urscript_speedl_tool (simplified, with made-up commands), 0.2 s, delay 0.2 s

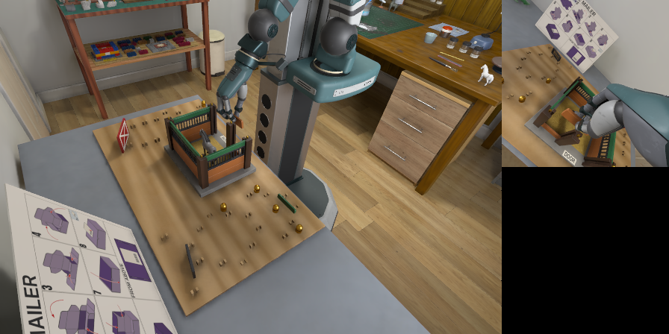R -19 473 678, 8 100 4, -79 9 -61, 0, tips 15 40 124, 24 54 125, 7 55 125. Base. Camera 653, 4 70 71, 100 -6 0

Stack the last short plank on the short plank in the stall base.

speedl(in_tool([0.000, 0.000, 0.000, 0.00, 0.00, 0.00]), a=5)
rq_move(255)
set_thumb([0.000, 0.000, 0.000])
set_index([0.000, 0.000, 0.000])
set_middle([0.000, 0.000, 0.000])
set_base([0.066, 0.000, 0.00])
